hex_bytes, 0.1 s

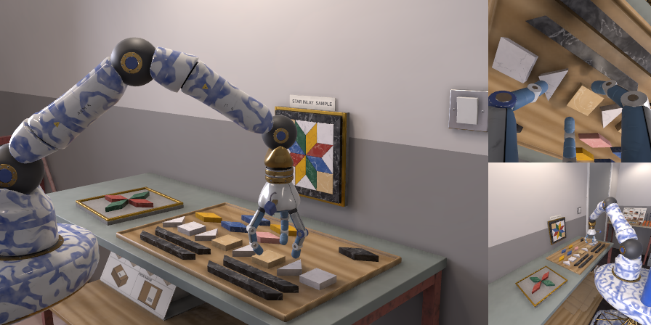R 66 434 1093, -1 100 0, -70 -1 71, 74, tips 0 -45 147, 39 22 146, -39 22 146. Base. Camera 491, -1 22 98, 100 2 0

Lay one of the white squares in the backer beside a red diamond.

7F86AB8167FB7FE8237B6800800800800800800800800800800800800
